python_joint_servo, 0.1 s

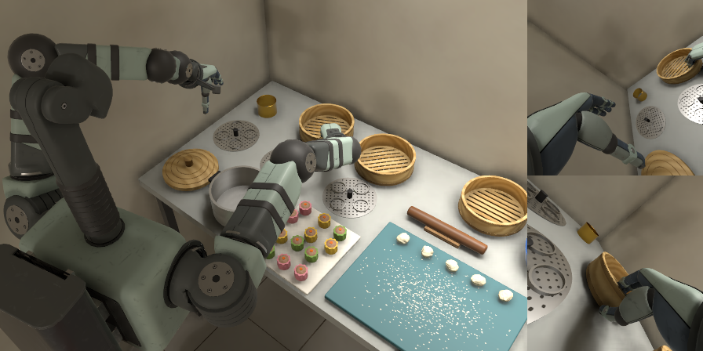R joints 102 -4 -21 52 -38 15 -6, 731 -130 27, 35 21 -91, 79 47 41, 15, tips 13 23 104, 18 51 106, 3 52 105, -10 53 102. L joints 152 10 46 102 54 -8 5, 550 101 263, 14 3 -99, -97 -17 -14, 81, tips 13 10 103, 18 -89 104, 3 -89 105, -11 -90 102. Torso joints 629. Base. Camera -277 -531 1022, 60 37 -72, 46 -89 -7
right.servo_j([1.773, -0.061, -0.361, 0.915, -0.671, 0.264, -0.108])
right.gripper.move(0.015)
right.move_thumb(0.013, 0.023, 0.104)
right.move_index(0.018, 0.051, 0.106)
right.move_middle(0.003, 0.052, 0.105)
right.move_ring(-0.010, 0.053, 0.102)
left.servo_j([2.652, 0.177, 0.805, 1.782, 0.950, -0.148, 0.082])
left.gripper.move(0.081)
left.move_thumb(0.013, 0.010, 0.103)
left.move_index(0.018, -0.089, 0.104)
left.move_middle(0.003, -0.089, 0.105)
left.move_ring(-0.011, -0.090, 0.102)
torso.move(0.629)
base.move(0.000, 0.000, 0.000)

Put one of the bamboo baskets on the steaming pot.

right.servo_j([1.772, -0.062, -0.364, 0.909, -0.669, 0.254, -0.106])
right.gripper.move(0.007)
right.move_thumb(0.013, 0.027, 0.104)
right.move_index(0.018, 0.045, 0.106)
right.move_middle(0.004, 0.047, 0.105)
right.move_ring(-0.010, 0.047, 0.102)
